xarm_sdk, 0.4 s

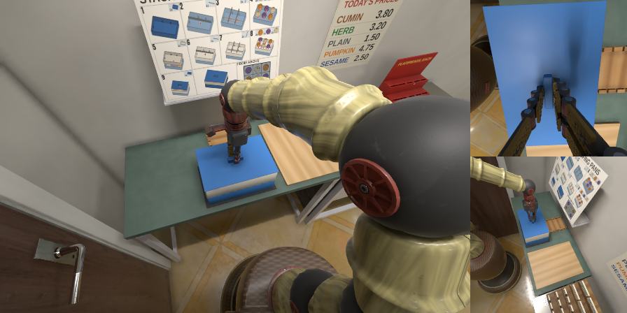R 473 176 158, 1 0 -100, 97 26 1, 15. Base. Camera 47 191 771, 57 -2 -82, -3 -100 0
arm.set_servo_cartesian([472.9, 176.3, 157.9, 179.6, -0.1, 105.1])
arm.set_gripper_position(98)
base.move(0.0, 0.0, 0.0)

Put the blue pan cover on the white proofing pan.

arm.set_servo_cartesian([472.7, 176.3, 156.4, 179.6, 0.0, 105.1])
arm.set_gripper_position(196)
